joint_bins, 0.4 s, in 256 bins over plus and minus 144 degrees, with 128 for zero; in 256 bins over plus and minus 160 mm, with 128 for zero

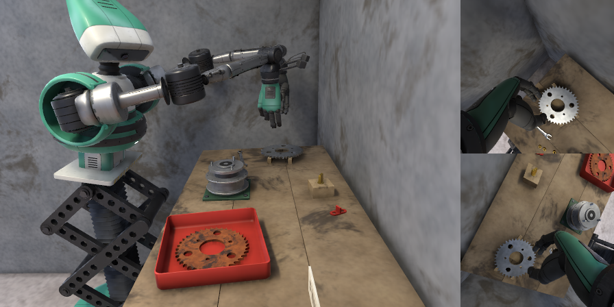R joints 109 -7 -85 42 -86 96 -30, 598 115 994, 11 63 -77, -13 -76 -64, 35, tips 15 22 124, 24 72 125, 7 72 125, -10 40 66, -22 39 60. L joints 120 37 -111 56 111 -92 96, 628 266 998, -11 -63 -77, -14 -75 64, 35, tips 15 -22 124, 24 -72 126, 6 -72 125, -10 -40 67, -21 -39 60. Torso joints 201. Base. Camera 544 -1011 1249, -10 94 -32, 99 9 -7

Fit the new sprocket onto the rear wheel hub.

124 131 126 133 126 124 129 94 128 128 128 128 128 128 128 128 128 128 128 128 128 128 128 124 130 128 130 126 133 129 92 128 128 128 128 128 128 128 128 128 128 128 128 128 128 128 128 128 128 128
